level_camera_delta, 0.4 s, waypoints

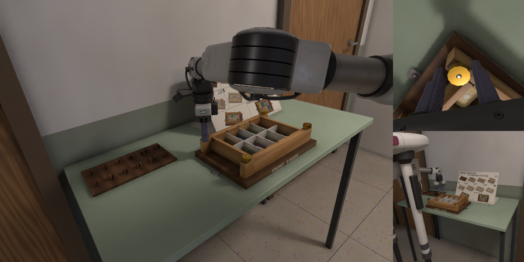R 4 362 711, 0 100 1, 3 -1 100, 35. Base. Camera 445, -3 44 90, 100 7 0

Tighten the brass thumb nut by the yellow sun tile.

R500499500500438500481 B500500500
